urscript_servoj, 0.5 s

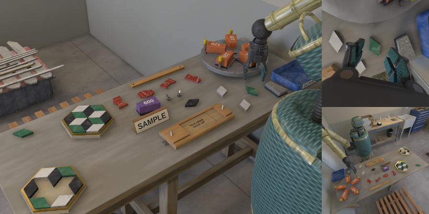R joints 166 25 7 128 -37 -47 72, 552 -286 90, 0 0 -100, -69 -73 1, 65. Torso joints 484. Base. Camera -398 889 1039, 65 -45 -62, -57 -82 0
servoj([2.8989, 0.4395, 0.1136, 2.2318, -0.6519, -0.8142, 1.2531])
rq_move(107)
set_torso([0.484])
set_base([0.000, 0.000, 0.0000])

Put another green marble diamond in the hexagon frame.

servoj([2.8454, 0.4605, 0.1305, 2.2726, -0.7415, -0.7556, 1.1759])
rq_move(132)
